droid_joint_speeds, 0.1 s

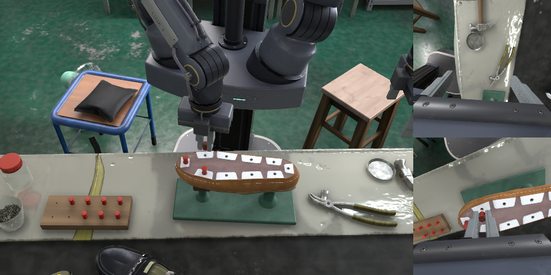R joints -25 44 11 100 -31 53 57, 411 18 188, 0 0 -100, 0 100 0, 11. L joints 23 -2 -15 116 -20 56 -107, 276 433 255, 0 0 -100, 98 19 0, 110. Torso joints 478. Base. Camera 1009 159 886, -66 -15 -74, -23 97 0

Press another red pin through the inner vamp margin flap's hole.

[0.00, 0.02, -0.01, 0.01, -0.01, -0.04, 0.01, 1.00, 0.00, 0.00, 0.00, 0.00, 0.00, 0.00, 0.00, 0.00, 0.000, 0.000, 0.000, 0.00]
